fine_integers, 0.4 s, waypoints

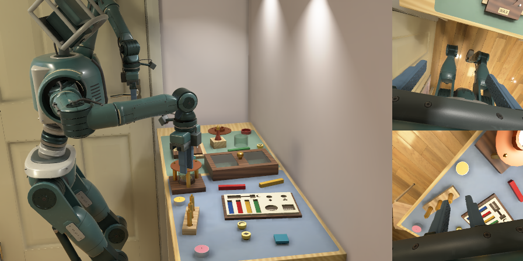R 409 -464 1003, 0 1 -100, 55 83 0, 30. L 264 117 1061, 0 0 -100, 0 -100 0, 110. Base. Camera 281 -1812 1594, 11 94 -33, 99 -13 -3
40925,-46423,100346,-9046,-30020,-66,2967,26389,11674,106059,31407,10,23,11000,0,0,0

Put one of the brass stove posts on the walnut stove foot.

41852,-50918,97120,-10998,-29401,-96,2967,26379,11697,106038,31413,10,13,11000,0,2,0
